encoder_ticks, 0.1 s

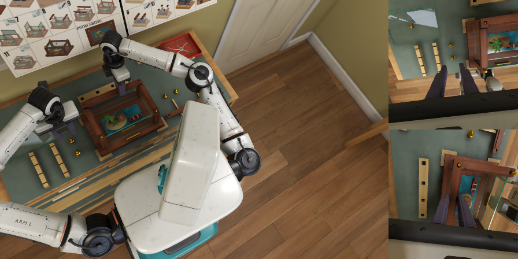R joints 99 2 -93 51 -76 98 136, 531 -15 160, -13 0 -99, -99 -7 13, 21. L joints 127 49 -112 109 -66 89 60, 414 226 216, 0 0 -100, 8 -100 0, 32. Torso joints 384. Base. Camera -20 146 1237, 24 -30 -92, -45 -87 17
3173,2067,991,2633,1187,3169,3599,21,3490,2604,774,3291,1299,3060,2729,32,384,0,0,2048

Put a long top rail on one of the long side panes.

3167,2076,995,2639,1190,3161,3596,0,3490,2605,774,3291,1299,3060,2729,32,384,0,0,2048
